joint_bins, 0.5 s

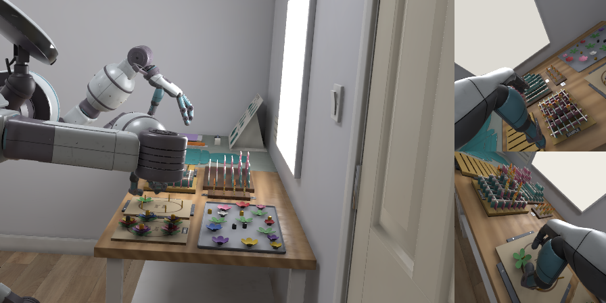R joints 122 2 -93 119 48 -84 84, 486 301 34, 0 0 -100, 81 59 0, 24, tips 24 27 133, 25 89 135, 9 55 93. L joints 23 67 58 117 79 -101 7, 501 623 242, 0 0 -100, -100 0 0, 119, tips 21 14 152, 30 -130 154, 6 -130 154. Torso joints 275. Camera 742 -1548 538, -1 98 -18, 100 2 7

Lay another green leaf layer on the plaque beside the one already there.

134 158 131 109 143 168 74 51 128 128 128 128 128 128 128 128 128 128 128 128 128 128 128 128 255 128 128 128 128 128 128 128 128 128 127
